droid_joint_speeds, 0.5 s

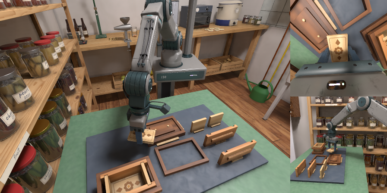R joints 23 53 5 73 -6 54 -92, 655 -223 77, 1 -2 -100, 97 -25 1, 57. Torso joints 479. Base. Camera 1031 -204 516, -82 1 -57, 4 100 -5

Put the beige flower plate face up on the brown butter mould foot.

[-0.02, -0.28, 0.21, 0.66, -0.23, -0.37, -0.52, 0.57, 0.000, 0.000, 0.000, 0.000]
